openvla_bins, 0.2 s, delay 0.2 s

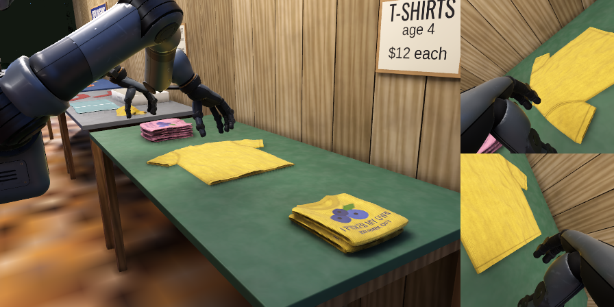R -51 -70 1137, 24 97 2, 66 -17 73, 70, tips 17 5 124, 28 91 125, 6 94 125, -17 91 121. L -321 -148 1397, 4 95 30, -83 20 -52, 74, tips 17 -2 124, 28 -92 125, 6 -94 125, -17 -91 121. Base. Camera 441, -4 -96 -29

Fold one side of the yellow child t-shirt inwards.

127 141 139 138 106 132 164 128 129 128 128 125 128 128 125 128 128 126 128 136 143 132 128 124 127 169 128 127 128 128 129 128 128 131 128 128 130 128 128 128 128
